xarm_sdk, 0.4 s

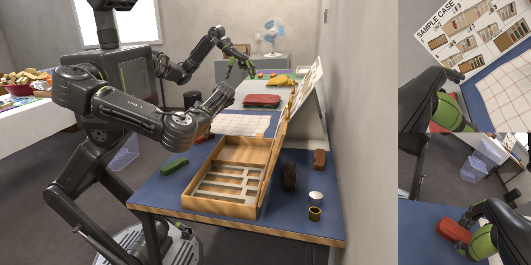R 263 158 28, -8 5 -100, -84 53 9, 26, tips 15 27 124, 24 68 125, 6 68 125, -10 40 59, -21 39 53. L 351 463 198, 0 0 -100, -100 0 0, 96, tips 15 12 123, 23 -106 124, 6 -106 125, -10 -40 67, -21 -39 60. Base. Camera 634 -781 446, -35 86 -37, 93 35 -9
right.set_servo_cartesian([262.9, 157.6, 27.8, 174.9, -0.1, -122.2])
right.set_gripper_position(230)
right.move_thumb(15.2, 27.3, 123.8)
right.move_index(23.8, 68.3, 125.3)
right.move_middle(6.1, 68.3, 124.8)
right.move_ring(-9.6, 40.2, 58.8)
right.move_little(-21.1, 39.4, 53.5)
left.set_servo_cartesian([350.8, 463.4, 197.7, 179.9, -0.1, -90.0])
left.set_gripper_position(850)
left.move_thumb(15.1, 12.3, 123.0)
left.move_index(23.2, -105.5, 124.3)
left.move_middle(5.9, -106.2, 125.3)
left.move_ring(-10.1, -40.3, 66.7)
left.move_little(-21.1, -38.9, 59.7)
base.move(0.0, 0.0, 0.0)

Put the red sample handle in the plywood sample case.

right.set_servo_cartesian([285.4, 126.1, 79.3, 175.0, 0.0, -130.0])
right.set_gripper_position(100)
right.move_thumb(16.3, 42.6, 119.8)
right.move_index(22.8, 58.8, 122.8)
right.move_middle(6.2, 59.7, 122.3)
right.move_ring(-9.6, 41.6, 56.0)
right.move_little(-21.3, 41.0, 51.3)
left.set_servo_cartesian([350.8, 463.7, 197.7, 179.9, -0.1, -90.0])
left.move_thumb(15.0, 12.0, 123.1)
left.move_index(23.1, -105.6, 124.2)
left.move_ring(-10.1, -40.4, 66.4)
left.move_little(-20.8, -38.9, 59.7)
base.move(-0.1, -0.1, 0.0)
